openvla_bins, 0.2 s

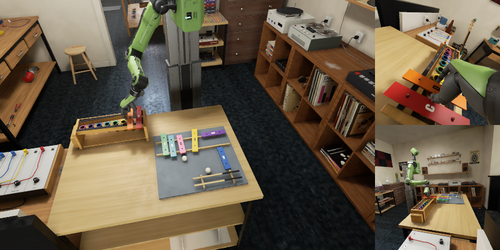R -332 -46 1317, 11 84 53, -98 18 -9, 18, tips 16 25 124, 16 72 126, 7 45 63, -11 44 55. Base. Camera 981, -3 -74 -68

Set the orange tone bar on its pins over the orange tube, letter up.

128 122 123 128 127 129 58 128 127 128 128 127 128 128 128 128 128 128 128 128 128 128
